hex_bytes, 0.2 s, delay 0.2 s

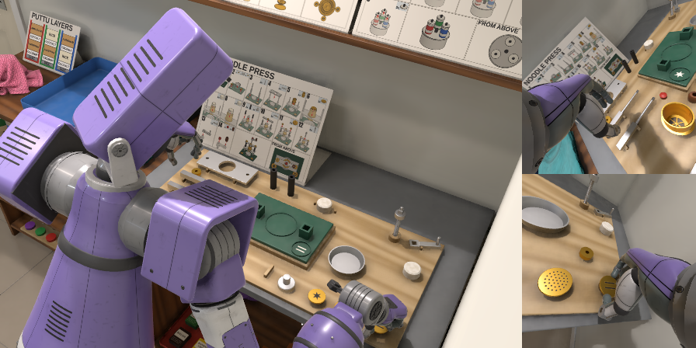R 281 1081 713, 0 100 0, 83 0 56, 24, tips 16 19 107, 16 73 108, 6 44 74, -10 40 65. L -206 939 1161, 0 100 1, -83 0 -55, 47, tips 15 -16 124, 24 -78 125, 6 -77 125, -10 -41 66. Base. Camera 1100, 0 65 76, 100 -1 0

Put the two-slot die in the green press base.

8BF7FA755800800800E9780C8197FD80F7EE7FF8008017DD8008017E980080080080080080081D800800800800800800800800800800800800800800800
